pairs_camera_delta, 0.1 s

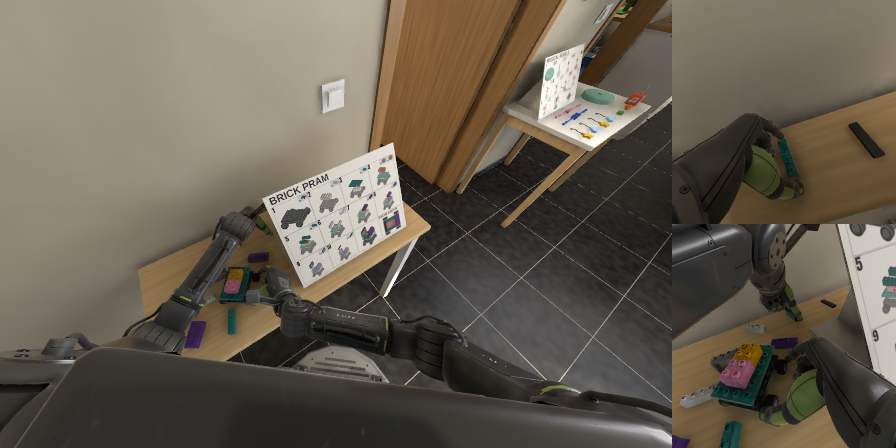R -232 183 658, -74 35 57, 8 -79 60, 55, tips 21 -1 124, 14 93 125, 6 44 73, -10 41 65, -22 40 59. L -256 2 794, 26 37 89, 63 63 -44, 49, tips 15 -3 124, 15 -90 125, 7 -43 74, -10 -40 66, -21 -39 60. Base. Camera 1424, 0 -59 -81

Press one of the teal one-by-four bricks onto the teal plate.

R: position x=-1 y=+2 z=+4 rotation rx=+0.4 ry=+0.4 rz=-0.1 grip=-15 thumb thumb_x=-6 thumb_y=+4 thumb_z=+0 index index_x=+0 index_y=-2 index_z=+0 middle middle_x=+0 middle_y=+0 middle_z=-1 ring ring_x=+0 ring_y=+0 ring_z=-1 little little_x=+0 little_y=+0 little_z=+0 | L: position x=+0 y=+0 z=+0 grip=-6 thumb thumb_x=+0 thumb_y=-5 thumb_z=+0 index index_x=+0 index_y=+5 index_z=+0 middle middle_x=+0 middle_y=+0 middle_z=+0 ring ring_x=+0 ring_y=+0 ring_z=+0 little little_x=+0 little_y=+0 little_z=+0 | base forward=+0 left=+0 turn_left=+0.0
